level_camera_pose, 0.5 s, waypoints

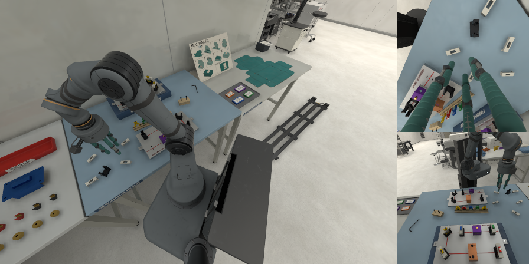R -407 568 305, 0 100 0, -88 0 -48, 44. Base. Camera 664, 0 81 58, 100 0 0
R398642326500600500412500452044 B500500500

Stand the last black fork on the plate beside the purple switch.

R385645307499600500473500404044
